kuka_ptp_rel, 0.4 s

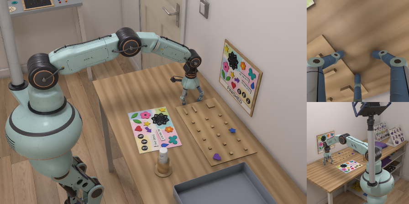R joints 19 70 48 2 57 -32, 634 -227 815, 1 0 -100, 98 21 1, 77, tips 0 -46 146, 40 23 146, -41 23 147. Torso joints 308. Base. Camera -369 -1191 1968, 47 60 -65, 78 -62 -1

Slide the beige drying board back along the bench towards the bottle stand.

PTP_REL {A1 1.03, A2 0.54, A3 -1.07, A4 0.10, A5 0.57, A6 -1.06}
GRIP(76.5)
SET_thumb({thumb_x 0.0, thumb_y 0.9, thumb_z -0.2})
SET_middle({middle_x 2.7, middle_y 0.0, middle_z 0.0})
